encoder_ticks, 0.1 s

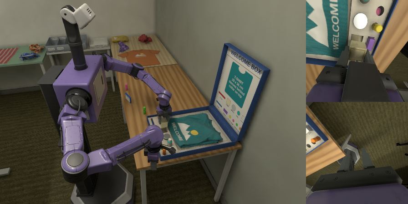R joints 54 76 115 117 46 103 13, 431 -335 202, 0 0 -100, -10 -99 0, 30. L joints 60 28 100 89 32 103 131, 499 88 111, -1 0 -100, -97 -23 0, 46. Torso joints 815. Base. Camera 428 -966 1056, 0 80 -59, 100 0 0
2664,2918,3360,3380,2574,3215,2198,30,2735,2372,3186,3056,2417,3216,3533,46,815,0,0,2048

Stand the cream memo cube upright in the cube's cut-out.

2663,2918,3361,3380,2574,3215,2198,30,2708,2355,3186,3019,2410,3176,3537,43,815,0,0,2048
